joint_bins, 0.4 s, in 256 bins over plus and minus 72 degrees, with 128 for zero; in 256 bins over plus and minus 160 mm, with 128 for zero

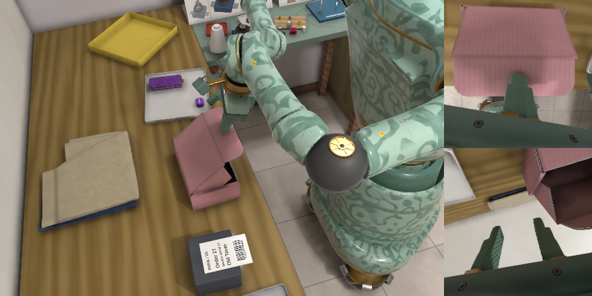R joints 78 56 -87 138 22 -84 114, 553 -163 127, 88 19 -43, -17 98 10, 43. L joints 108 13 -85 98 111 -110 111, 547 -12 159, 25 -5 -97, -18 -98 0, 0. Torso joints 151. Base. Camera 691 593 824, -14 -63 -77, -96 28 -6

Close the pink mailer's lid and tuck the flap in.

153 139 126 112 172 178 77 223 128 128 128 128 128 128 128 0 128 128 128 128
